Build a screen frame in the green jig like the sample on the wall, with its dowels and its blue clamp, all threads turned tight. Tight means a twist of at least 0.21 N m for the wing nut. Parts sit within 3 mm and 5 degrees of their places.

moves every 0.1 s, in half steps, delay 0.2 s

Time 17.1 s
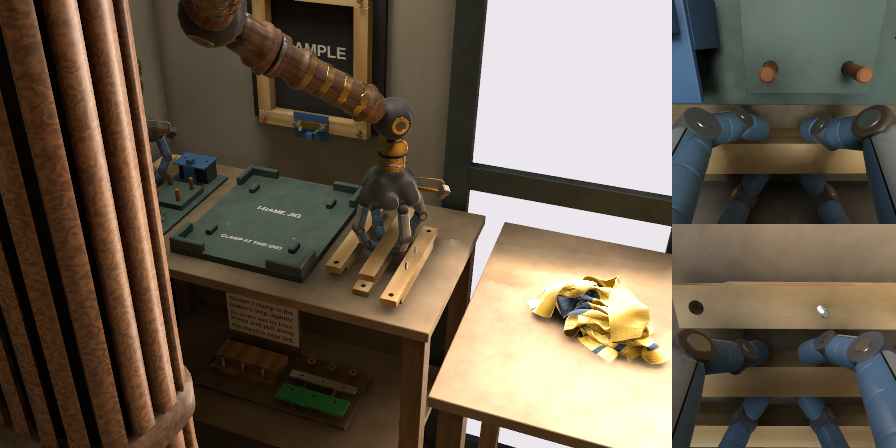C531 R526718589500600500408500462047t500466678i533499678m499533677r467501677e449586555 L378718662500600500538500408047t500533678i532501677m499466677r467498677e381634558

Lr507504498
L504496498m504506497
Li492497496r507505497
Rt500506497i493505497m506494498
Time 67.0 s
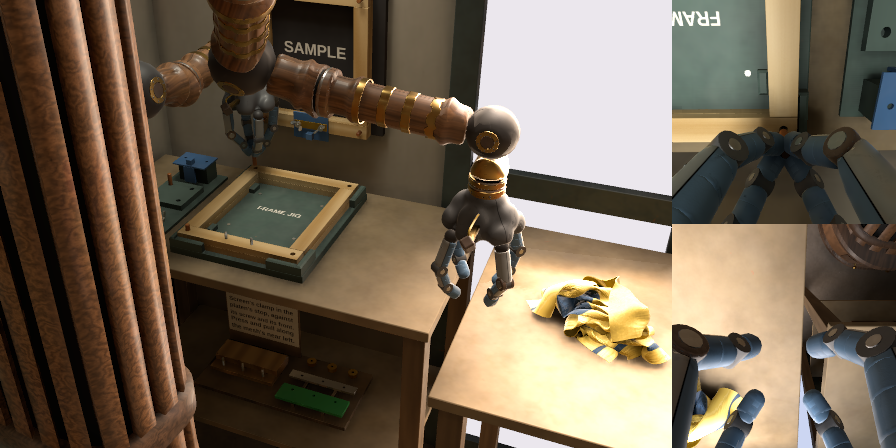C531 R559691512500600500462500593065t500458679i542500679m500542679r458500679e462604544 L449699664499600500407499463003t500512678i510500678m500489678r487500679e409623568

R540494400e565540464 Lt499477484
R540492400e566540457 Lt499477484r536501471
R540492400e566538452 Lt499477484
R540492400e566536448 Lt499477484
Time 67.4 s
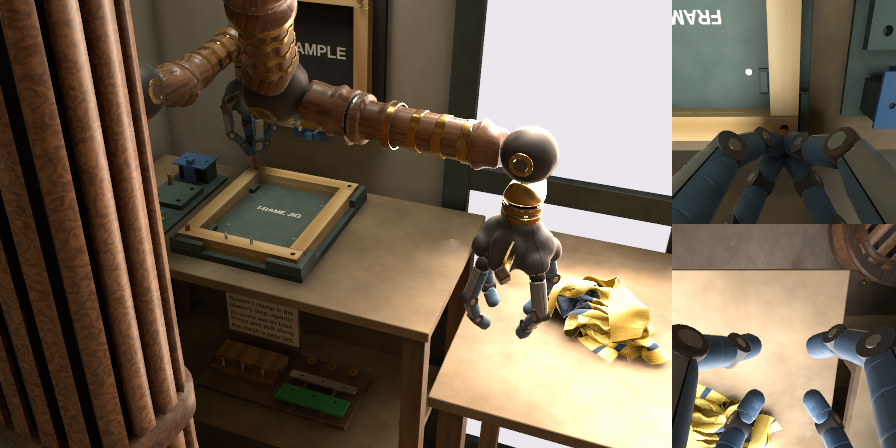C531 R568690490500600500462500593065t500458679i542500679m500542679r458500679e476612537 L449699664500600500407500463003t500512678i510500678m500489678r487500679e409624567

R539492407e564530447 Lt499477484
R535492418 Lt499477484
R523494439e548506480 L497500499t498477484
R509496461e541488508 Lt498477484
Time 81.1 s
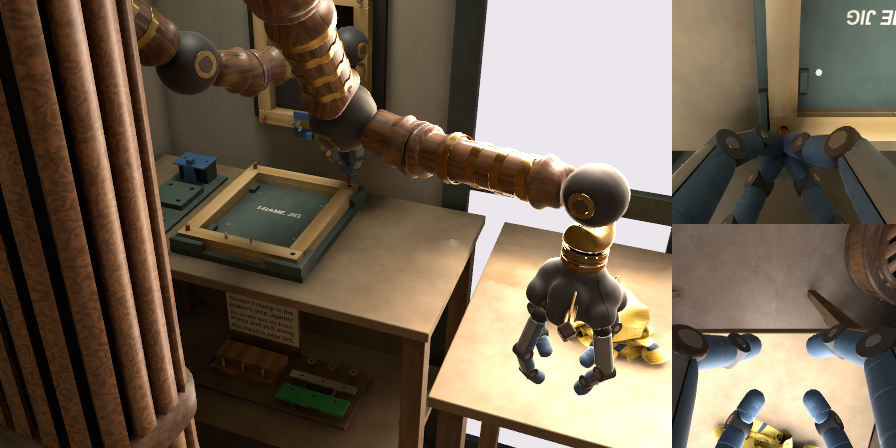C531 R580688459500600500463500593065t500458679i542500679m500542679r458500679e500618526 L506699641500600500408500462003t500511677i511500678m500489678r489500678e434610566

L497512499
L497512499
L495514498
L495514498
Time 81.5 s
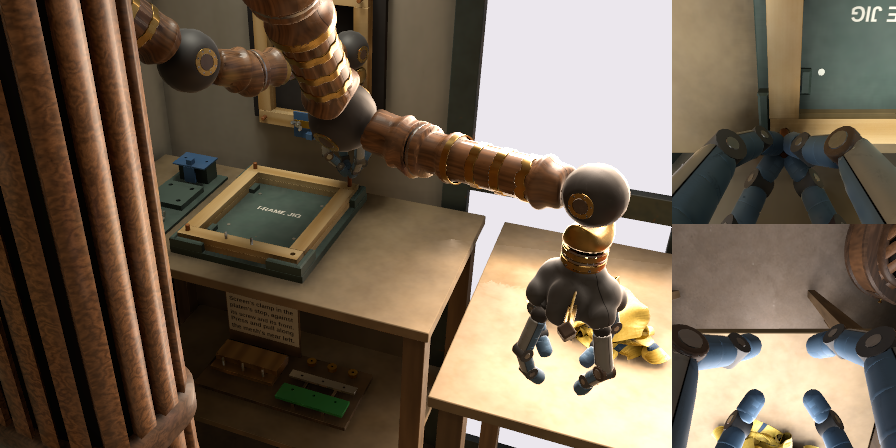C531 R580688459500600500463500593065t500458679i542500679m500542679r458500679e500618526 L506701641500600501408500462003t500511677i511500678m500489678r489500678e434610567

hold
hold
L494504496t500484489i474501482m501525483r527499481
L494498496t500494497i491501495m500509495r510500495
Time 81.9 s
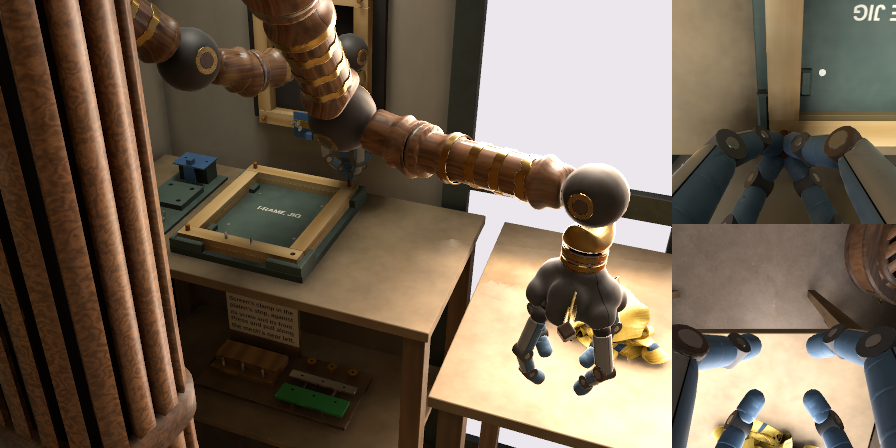C531 R580688459500600500463500593065t500458679i542500679m500542679r458500679e500618526 L506703641500600501408501462003t500511677i511500678m500489678r489500678e434609567

L497492497t500501500i501500500m500499500r499500500
L497488497t500501500i501500500m500499500
L497482497t500501499i501500499m500499499r499500499
L497478497t500501499i501500499m500498499r499500499
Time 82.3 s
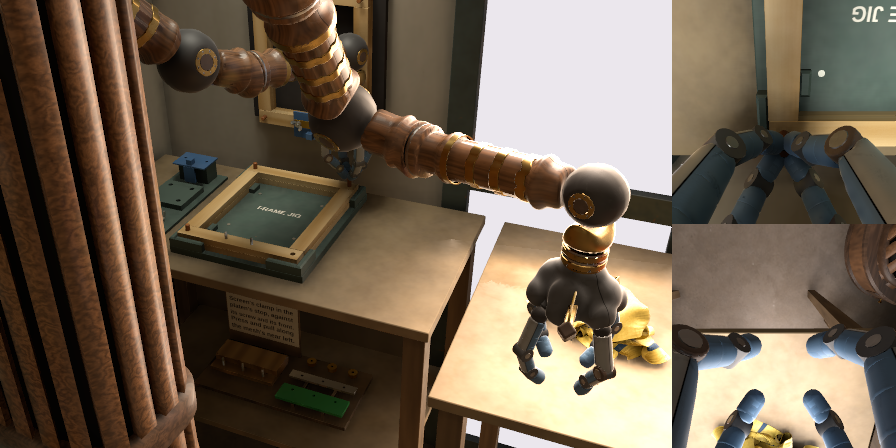C531 R580688460500600500463500593065t500458679i542500679m500542679r458500679e500618526 L506702641500600501408500462006t500513678i513500679m500487678r487500679e434610567

L497484499t500503499i503500499m500497499r497500499
Lt500503500i505500500m500496500r496500500
Lt500503501m500496501r495500501
Lt500500502i499500502m500500502r502500501
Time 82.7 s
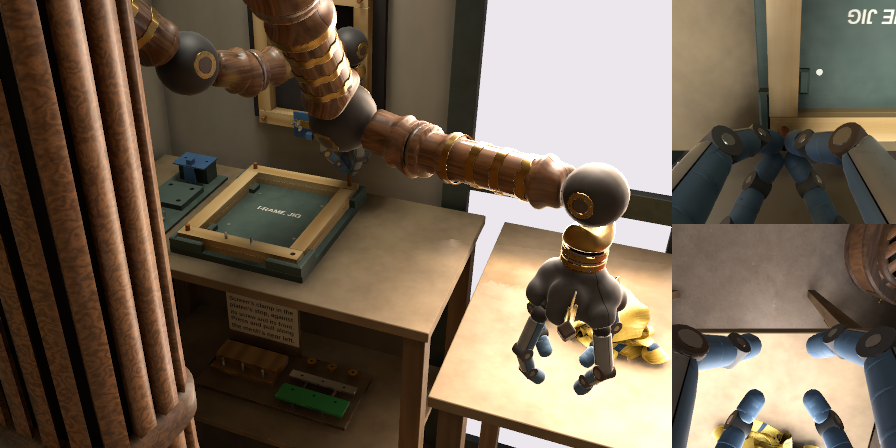C531 R580688459500600500463500593065t500458679i542500679m500542679r458500679e500618526 L506699641500600500408500462010t500515677i514500678m500485677r486500678e434610566

Lt500498501i497500501m500503501r504500500
Lt500496501r505500500
Lt500495500i494500500m500506500r506500500
Lt500495500i495500500m500505500r505500500
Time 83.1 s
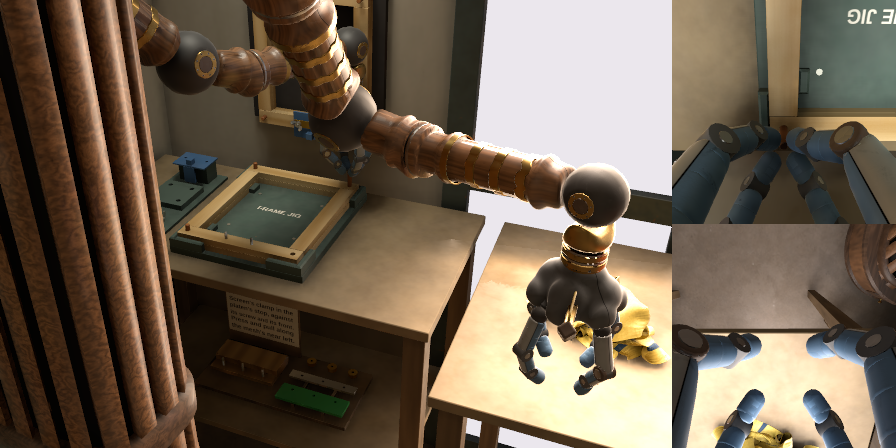C531 R580688459500600500463500593065t500458679i542500679m500542679r458500679e500618526 L506699641500600500408500462014t500516679i517500679m500483679r484500679e434610566

Lt500495500i494500500m500506500r506500500
Lt500494500i493500499m500507499r507500499
Lt500496499i496500498m500504498r504500498
Lt500494496i491500495m500509495r510500495
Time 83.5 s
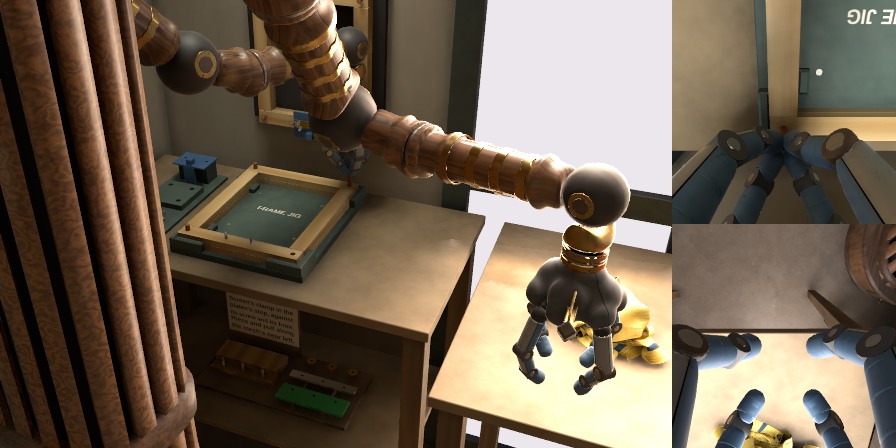C531 R580688459500600500463500593065t500458679i542500679m500542679r458500679e500618526 L506699641500600500408500462005t500512680i512500680m500487681r488500681e434610566

Lt500493496i490500495m500510495r510500495
hold
L497502499
L497508499
L497518497
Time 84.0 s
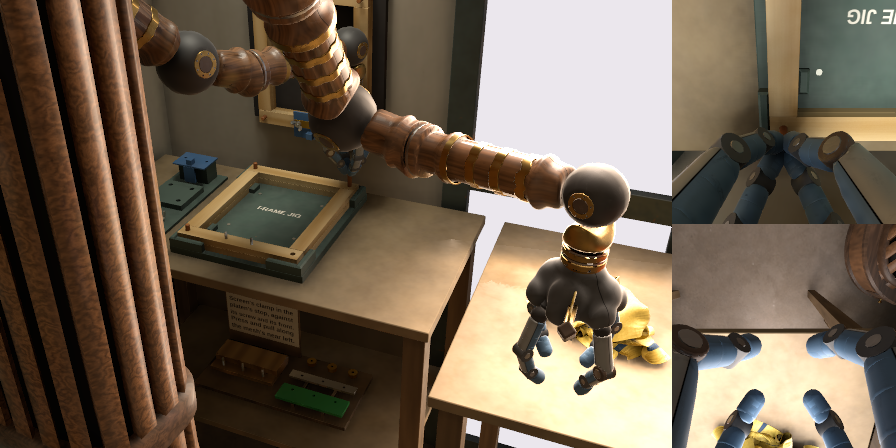C531 R580688459500600500463500593065t500458679i542500679m500542679r458500679e500618526 L505699641500600500408500462003t500511680i511500681m500488681r489500681e434610566

L495530498t500492495i488500493m500512493r512500493
L495542498t500492496i488501494m499512494r512499494
L495546498
L494540496i488502494
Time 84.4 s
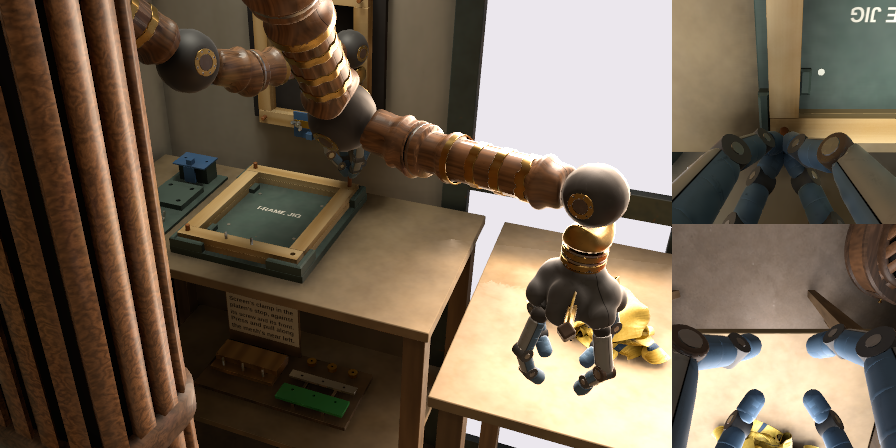C531 R580688459500600500463500593065t500458679i542500679m500542679r458500679e500618526 L506701641500600501408501462001t500510680i511499680m501489680r490501680e434609567

L492532497
L491526495i488500494
hold
L492526497
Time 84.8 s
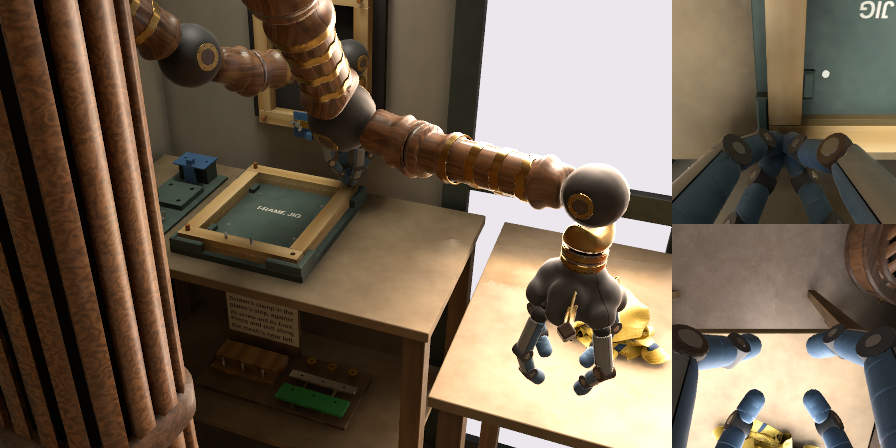C531 R580688459500600500462500593065t500458679i542500679m500542679r458500679e500618526 L506706641501600501408501462000t500510680i510500680m501490680r490501681e435608569

hold
hold
L491520495
L492508497
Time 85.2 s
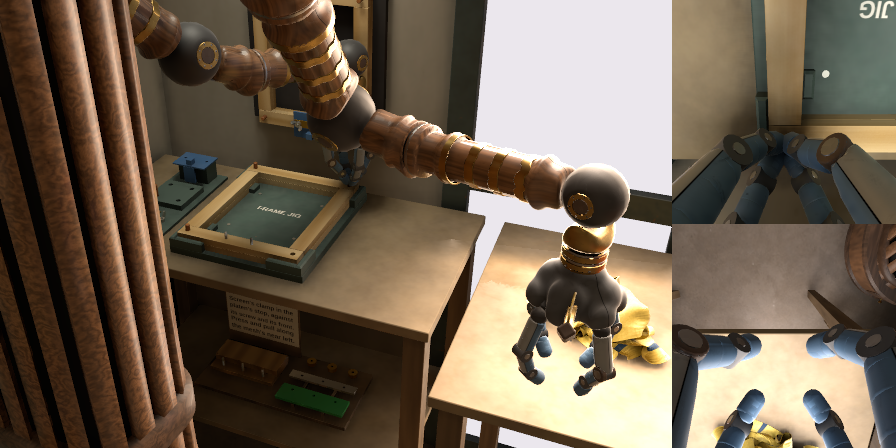C531 R580688459500600500463500593065t500458679i542500679m500542679r458500679e500618526 L506706641501600501408501462000t500509680i510500681m500490681r490501681e435607569

L492484497
L494454496t500495497i491500495m500509495r509500495
L495428498t500498499i497501498m500503498r503501498
L492418497t500502500i501501499m500499499r498501499
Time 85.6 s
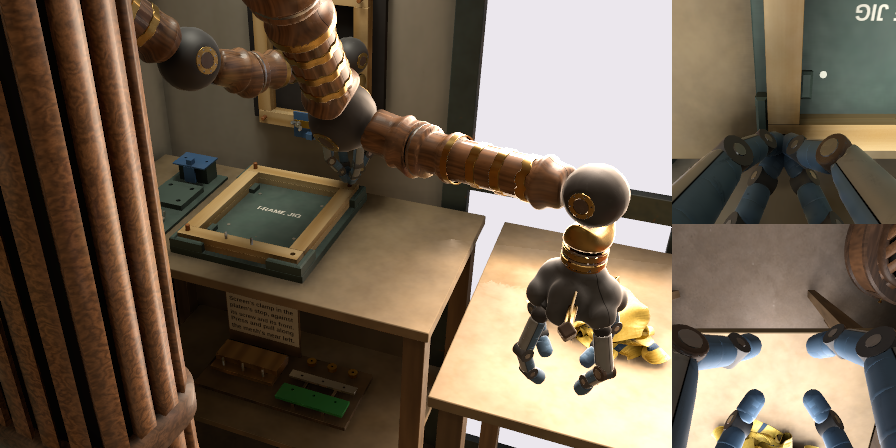C531 R581688460500600500463500593065t500458679i542500679m500542679r458500679e500618526 L506703641500600501408500462000t500508679i510499681m500490680r491500681e434609568

L474422496t500507499i505500498m500494499r495500498e497508488
L453432499t500513500i509500498m500490499r491500498
L427456503t500510499i509500498m500491498r491500498
L407476503i507500500m500493500
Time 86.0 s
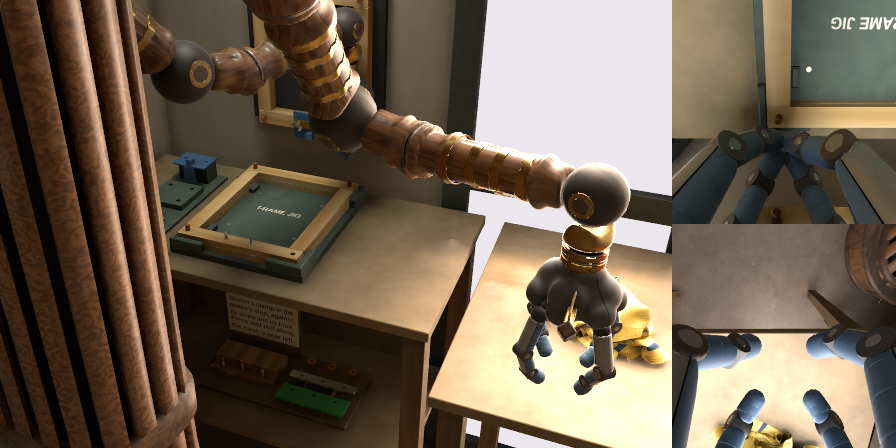C531 R580688459500600500463500593065t500458679i542500679m500542679r458500679e500618526 L502687640501600501408501462007t500513679i514500680m500487680r486500680e432613563

L395490502
L395496502498500501500r499500500
L397500501
L395500502
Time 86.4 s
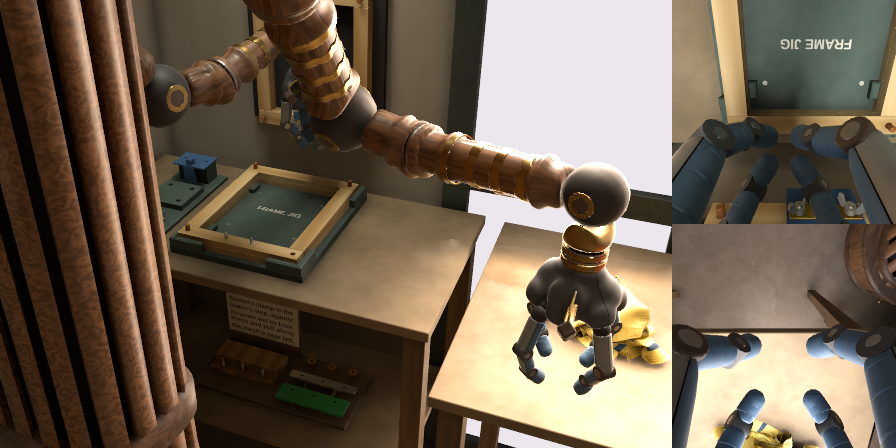C531 R580688459500600500463500593065t500458679i542500679m500542679r458500679e500618526 L480682641501600500407501462024t500522679i521500679m500479679r478500679e418624557

L395500502
L397500501
L399500500
L397500501
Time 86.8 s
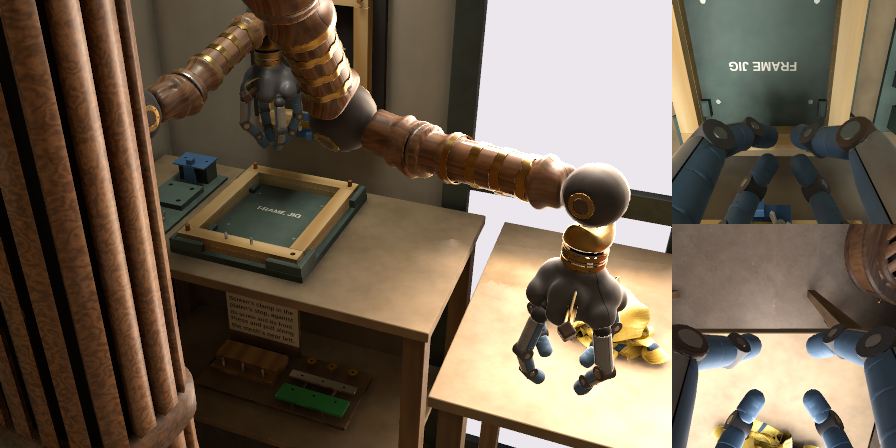C531 R580688459500600500463500593065t500458679i542500679m500542679r458500679e500618526 L460682642501600500407501462024t500522679i521500679m500479679r478500679e408629554

L397500501
L397500501
L400502502
L400504502
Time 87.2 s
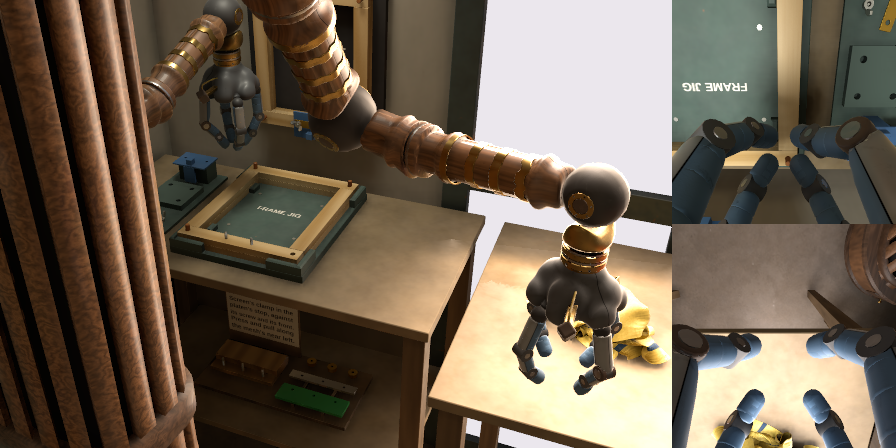C531 R580688459500600500463500593065t500458679i542500679m500542679r458500679e500618526 L438682642501600500407501462024t500522679i521500679m500478679r478500679e397634549

L400516502
L402532501
L407548498
L412558500
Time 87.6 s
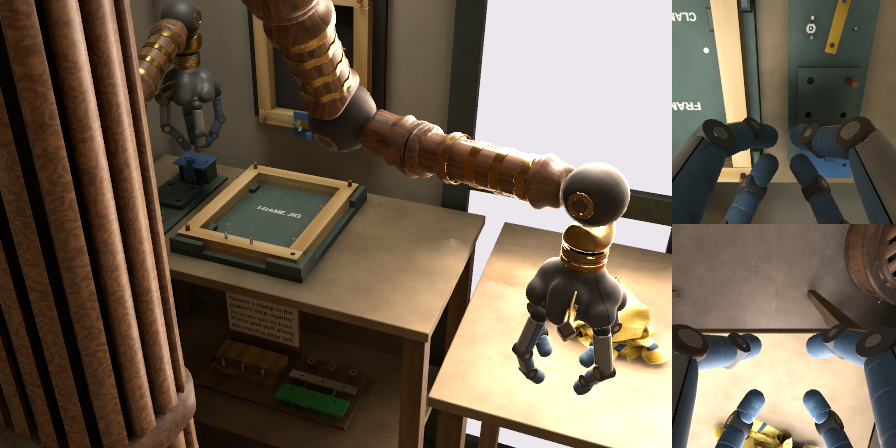C531 R580688459500600500463500593065t500458679i542500679m500542679r458500679e500618526 L414686642500600500407500462024t500522679i521500679m500478679r478500679e387637544

L417562501
L423558500
L444542497
L469522499
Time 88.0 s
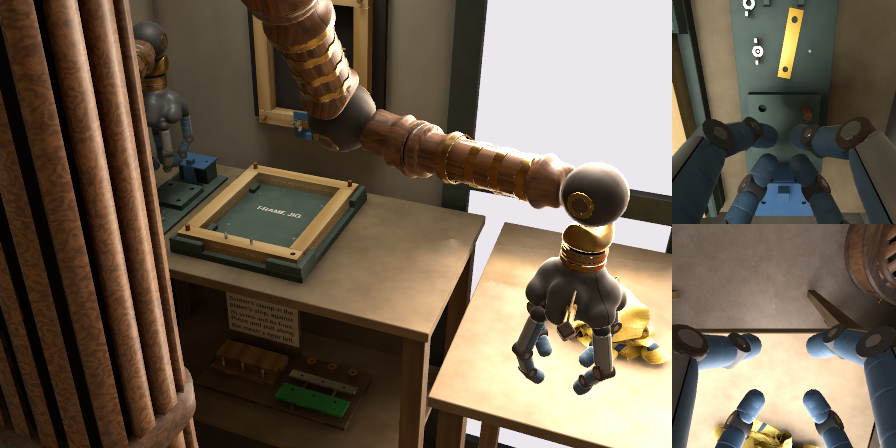C531 R580688459500600500463500593065t500458679i542500679m500542679r458500679e500618526 L395699643500600499407500462024t500522679i521500679m500478679r478500679e380639540

L487508500
hold
hold
hold
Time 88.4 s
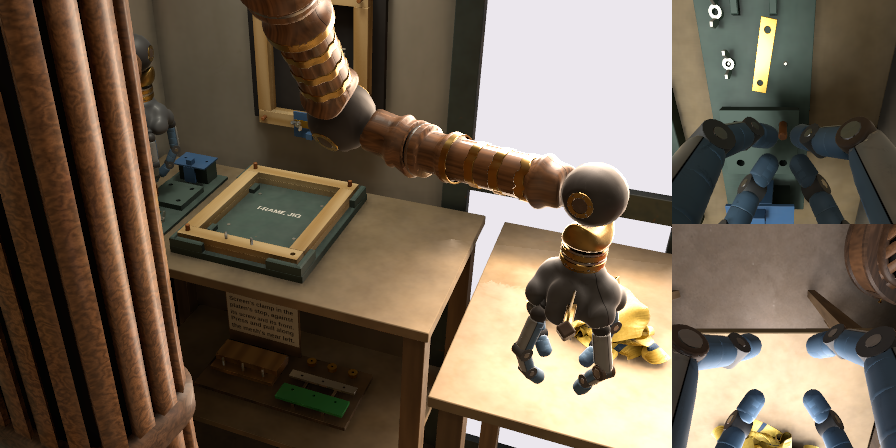C531 R580688459500600500463500593065t500458679i542500679m500542679r458500679e500618526 L391702643500600500407500462024t500522679i521500679m500478679r478500679e379639540

hold
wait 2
L499502498
L499512498
L499522498
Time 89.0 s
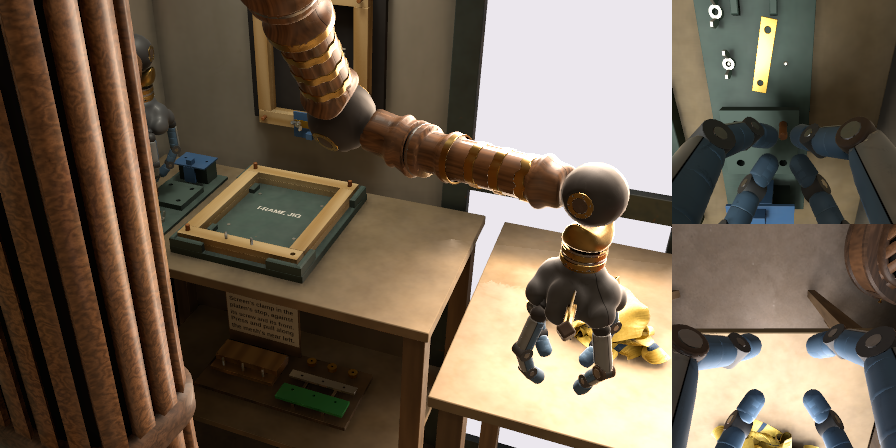C531 R580688459500600500463500593065t500458679i542500679m500542679r458500679e500618526 L391702643500600500407500462024t500522679i521500679m500478679r478500679e379639540

L498528501
L498530501t500497500i497500500m500504500r502500500
L499522498t500495500i495500500m500506500r505500500
L499510498i495500500
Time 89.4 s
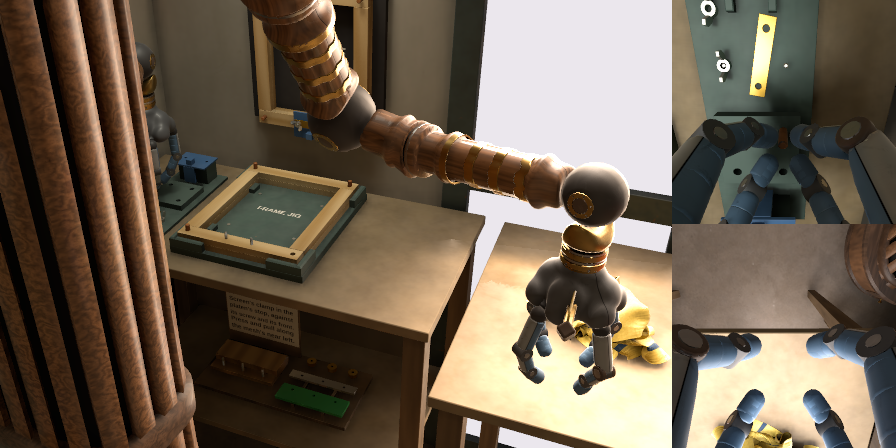C531 R580688459500600500463500593065t500458679i542500679m500542679r458500679e500618526 L391708643500600499407500462024t500522679i521500679m500478679r478500679e379639540

L499502498t500495500i494500500m500506499r505500500
L499500498t500495500i494500500m500506499r505500500
Lt500495500i494500500m500506500r505500500
Lt500495500i494500499m500505500r505500500
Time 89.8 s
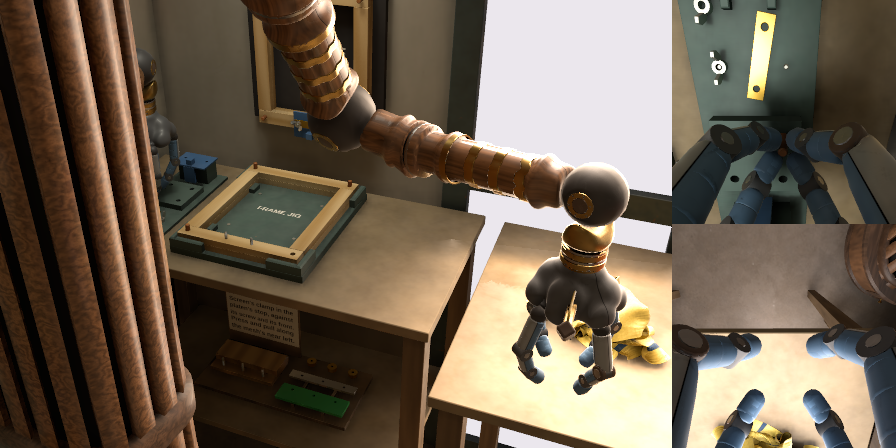C531 R580688459500600500463500593065t500458679i542500679m500542679r458500679e500618526 L391710643500600500407500462011t500516679i516500679m500485679r483500679e379639540

Lt500500499i499500499m500500499r506500500
Lt500494496i490500494m500510494r508500495
Lt500485490i477500485m500523484r521500485
Lt500478486i467500477m500532477r530500477
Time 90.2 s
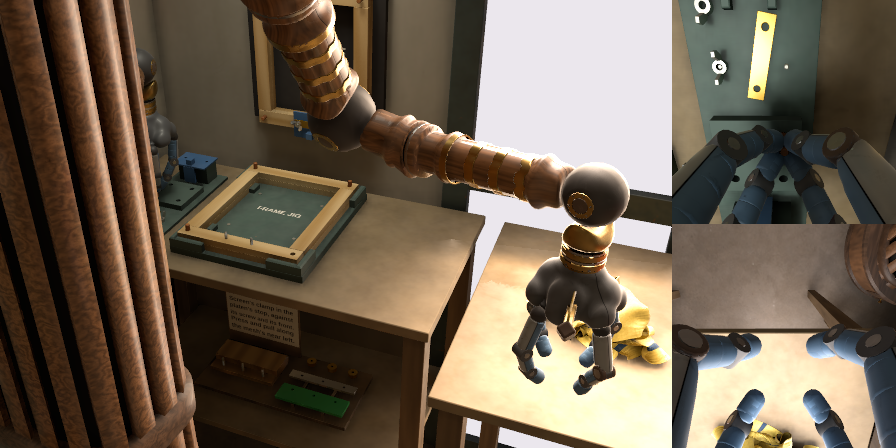C531 R580688459500600500463500593065t500458679i542500679m500542679r458500679e500618526 L392710643500600500407500462007t500514679i513500680m500487680r487500680e379639539

Lt500483490i473500483m500526483r524500483
L499490498i474500483
L501476497
L511458486
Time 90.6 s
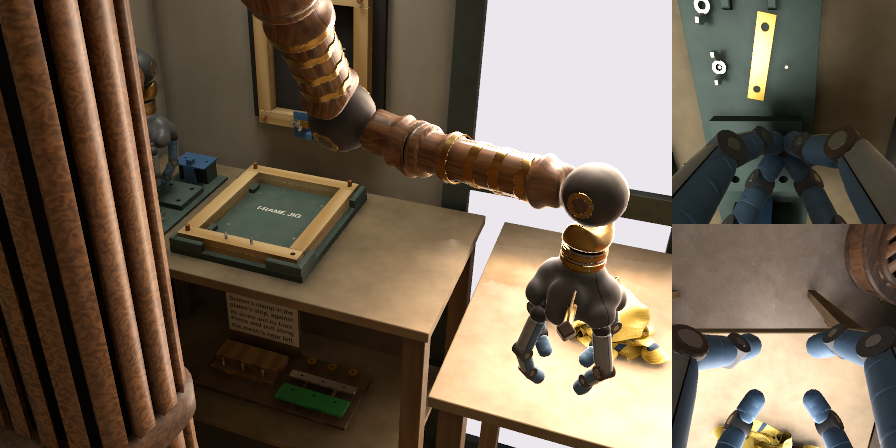C531 R580688459500600500463500593065t500458679i542500679m500542679r458500679e500618526 L392710643500600500407500462004t500512678i511500679m500489678r488500678e379639539

L529446472
L551456453t500482489i473500481m501527482r525500482
L569472440t500480487i469500478m501530479r529500479
L577488432t500478485i466501475m501533476r532500476
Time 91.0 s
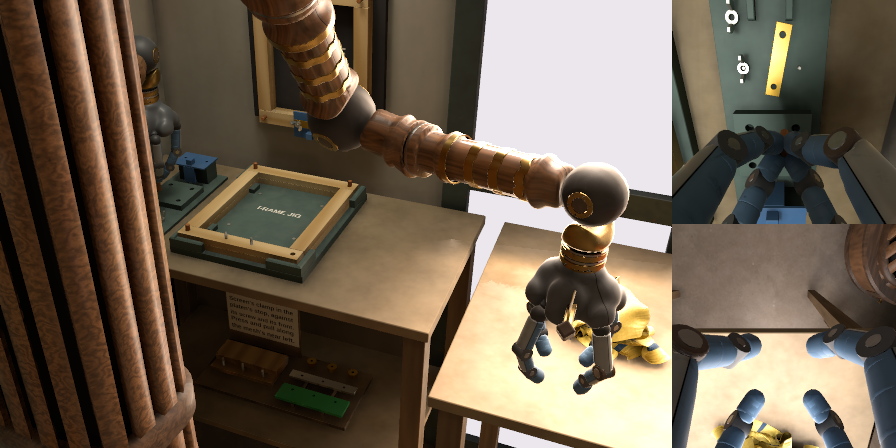C531 R580688460500600500463500593065t500458679i542500679m500542679r458500679e500618526 L396701639500600500408500462004t500512678i511500679m500489678r488500678e378639537

L580496429t500477484i465501473m501534474r533500475
L580500429
L580502429
L580502429
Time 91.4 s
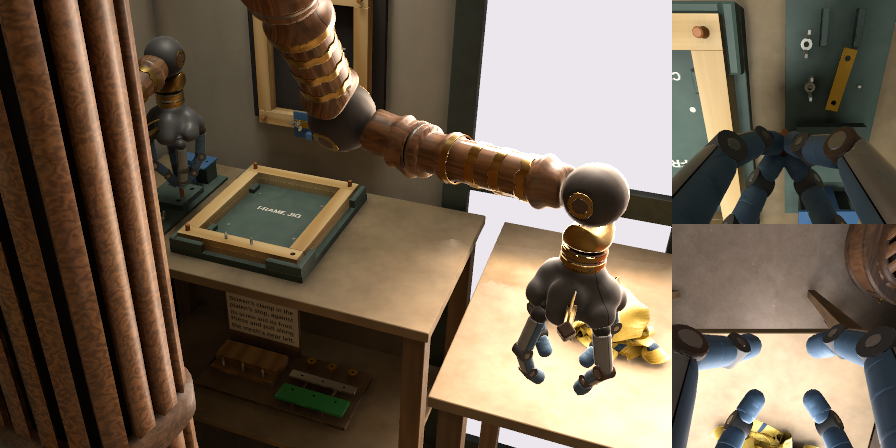C531 R580688459500600500463500593065t500458679i542500679m500542679r458500679e500618526 L415698622499600500408500462003t500512678i511500679m500489678r488500678e374641527

L579500431
L579498431
L578498429
L578500429
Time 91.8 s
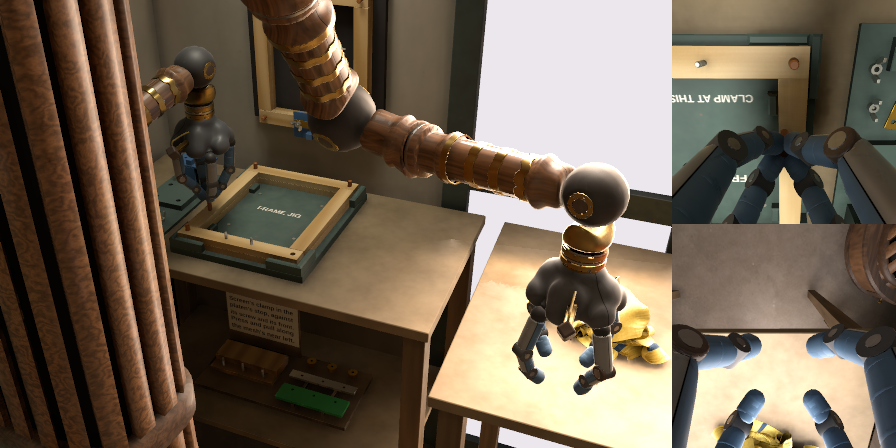C531 R580688459500600500463500593065t500458679i542500679m500542679r458500679e500618526 L431699609499600500408500462003t500512678i511500679m500489678r488500678e372641524

L578500429
L579498431
L579498431
L578500429
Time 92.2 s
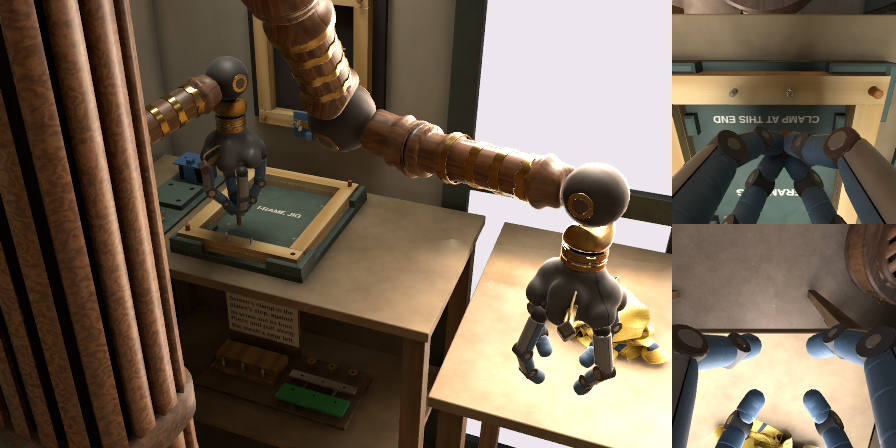C531 R580688459500600500463500593065t500458679i542500679m500542679r458500679e500618526 L449699593499600500408500462003t500512678i511500679m500489678r488500678e373641522

L576500430
L573498434499502498500
L567498441
L546498457
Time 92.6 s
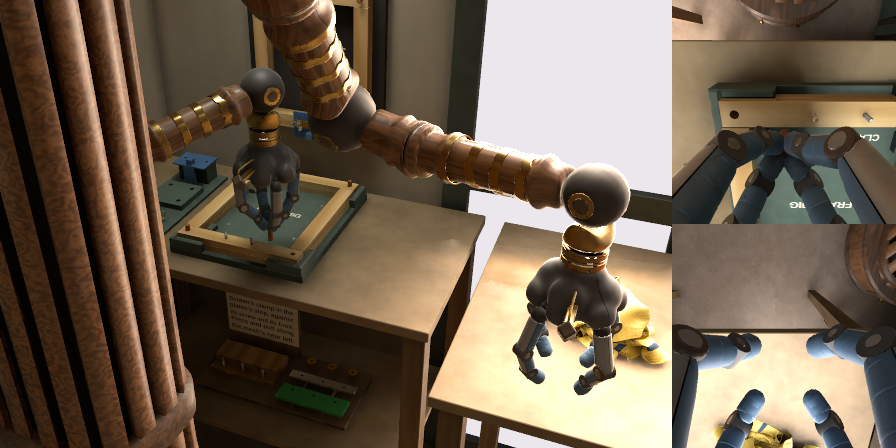C531 R580688459500600500463500593065t500458679i542500679m500542679r458500679e500618526 L468699576499600500407500462003t500512678i511500679m500489678r488500678e379641524

L524498476
L508500490
hold
hold
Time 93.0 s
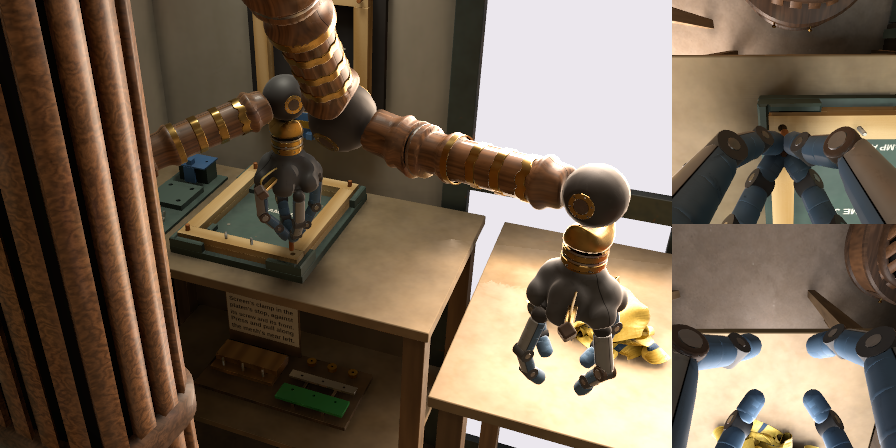C531 R580688459500600500463500593065t500458679i542500679m500542679r458500679e500618526 L476699570500600500407500463003t500512678i511500679m500489678r488500678e382640525

hold
L497502499
L497506499
L497508499
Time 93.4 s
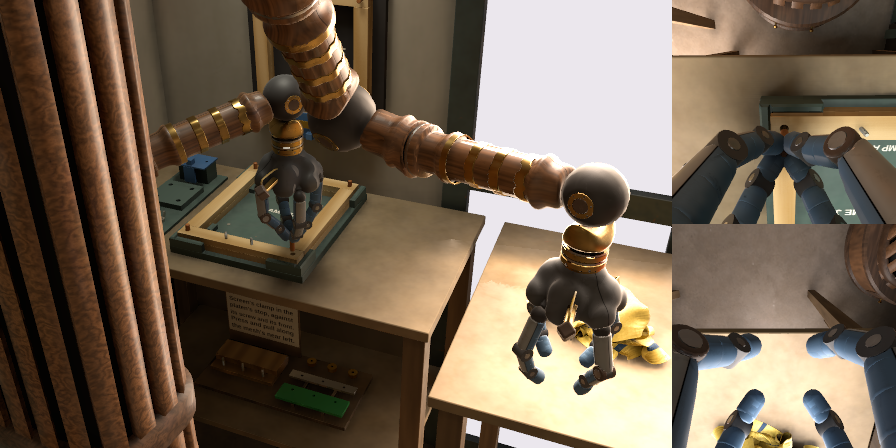C531 R580688459500600500463500593065t500458679i542500679m500542679r458500679e500618526 L476699570500600500407500463003t500512678i511500679m500489678r488500678e382640525

L496510500
L496512500i465500474r533501475
L497514499
L497516499
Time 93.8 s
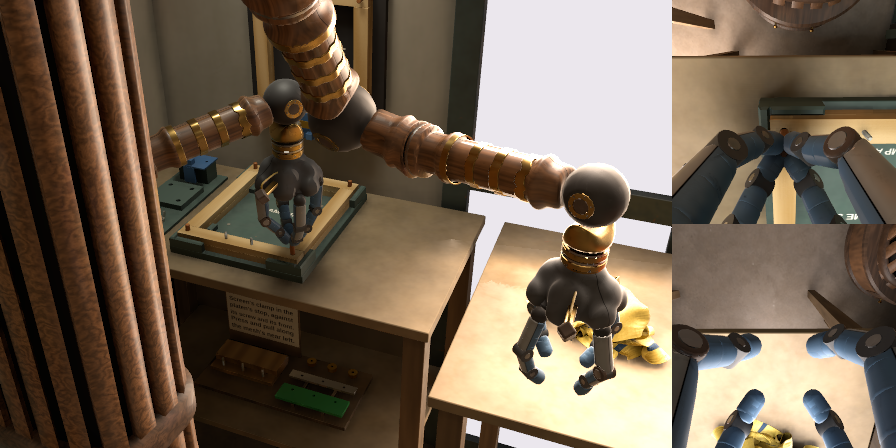C531 R580688459500600500463500593065t500458679i542500679m500542679r458500679e500618526 L476701570500600500407500463003t500512678i511500679m500489678r488500678e382640525

L496516500
hold
hold
hold
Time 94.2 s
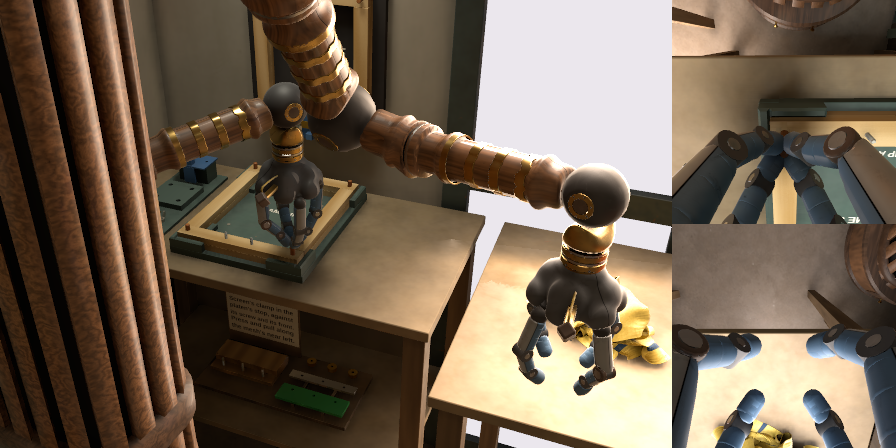C531 R580688459500600500463500593065t500458679i542500679m500542679r458500679e500618526 L476702570500600500407500463003t500511678i511500679m500489678r488500678e382640525

L496504500t500488493i481500488m501518489r518501489
L496498500t500499500i499500500m500501500r501500500
L496494500t500501500i501500500m500499500r499500500
L496488500t500501499i501500499m500499499r499500499
L497484497t500502499i501500499m500499499r499500499
L497482497t500502499i502500499m500498499r498500499
